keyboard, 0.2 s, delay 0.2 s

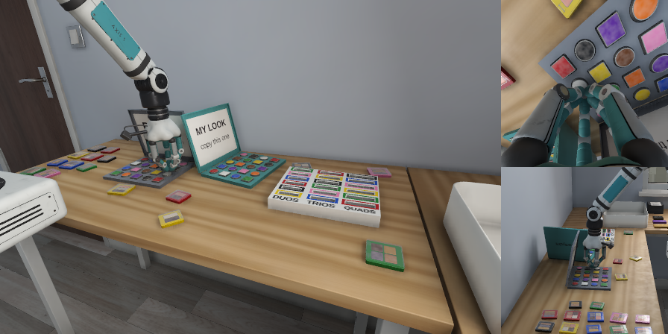R -269 297 754, 2 100 1, 38 -2 93, 9, tips 0 -12 147, 12 -4 147, 7 10 147, -7 10 147, -12 -4 147. Base. Camera 333, -2 38 92, 100 4 0

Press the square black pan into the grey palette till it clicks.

> f13 x2
